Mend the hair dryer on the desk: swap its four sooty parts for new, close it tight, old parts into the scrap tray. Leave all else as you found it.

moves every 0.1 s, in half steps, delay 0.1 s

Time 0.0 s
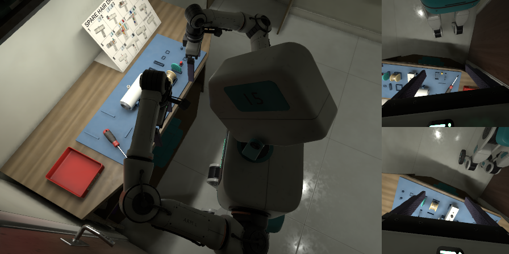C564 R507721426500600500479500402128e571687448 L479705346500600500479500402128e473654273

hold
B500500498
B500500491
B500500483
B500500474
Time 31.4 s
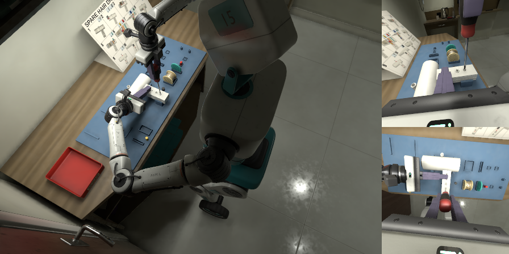C564 R465722417500600500569500572029e522649466 L453756423541545579589500454000e448717299

R504500505500618500500
R502500504500610500500e513470487
R501508503500568500500
R500516500500516500500
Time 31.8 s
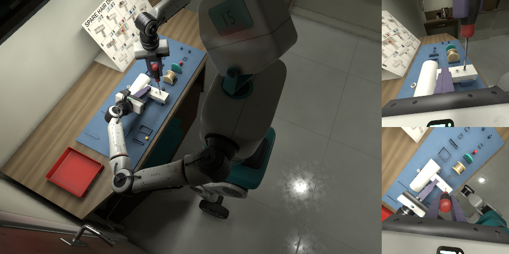C564 R466722417500600500600500499029e524644464 L453756423541545579589500454000e448717299

R498514499500454500500
R497508498500406500500
R497506498500386500500
R497506498500382500500
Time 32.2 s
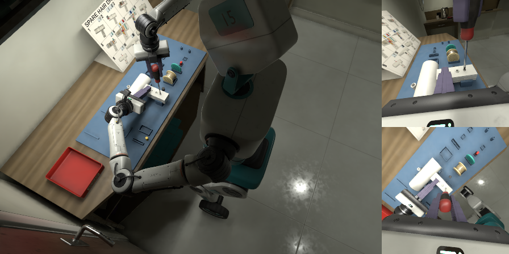C564 R466723417500600500592500540029e522649466 L453756423541545579589500454000e448717299

R498506496498380499500e490526510
R499506497498380499500
R501506496500382500500
R502506497500382500500
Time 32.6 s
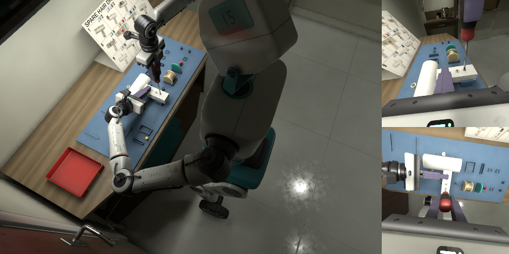C564 R466723416500600500527500596029e520654467 L453756423541545579589500454000e448717299

R504506498498380499500
R503506499498380499500e496522509
R504506501500382500500e499510504
R504506501500382500500
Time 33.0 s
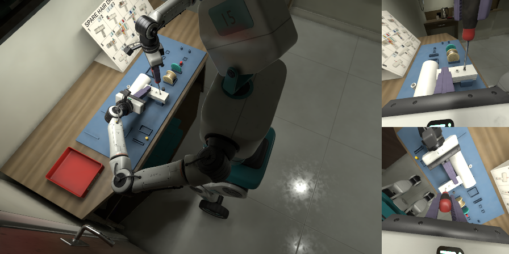C564 R466723415500600500443500582029e519658469 L453756423541545579589500454000e448717299

R503506502501380498500
R503506502501380498500e496522507
R503506502500380500500
R502506504500382500500
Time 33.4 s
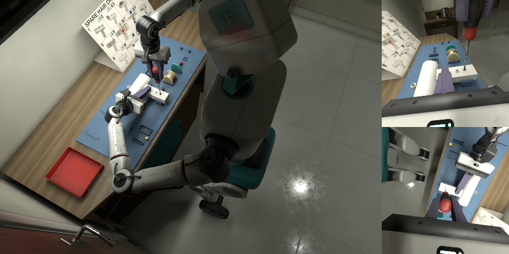C564 R467723415500600500400500507029e518662470 L453756423541545580589500454000e448717299

R501506506500382500500e497520508
R501506506500380500500
R501506506500380500500
R499506504500382500500
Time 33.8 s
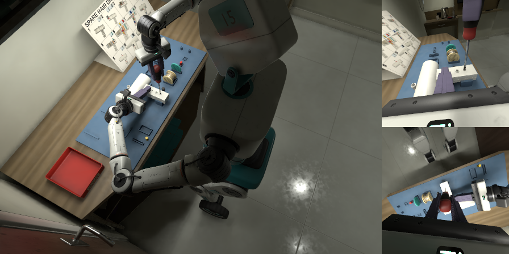C564 R468723416500600500431500427029e517667472 L453756423541545579589500454000e448717299

R498506503500382500500e498518503
R498506503500388500500
R498506503500430500500
R499506502500474500500
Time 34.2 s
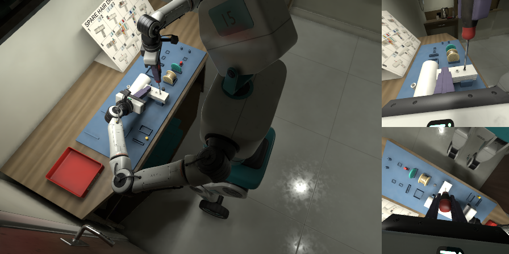C564 R468723417500600500506500400029e517669472 L453756423541545580589500454000e448717299

hold
hold
R499496502
R499488502500508500500
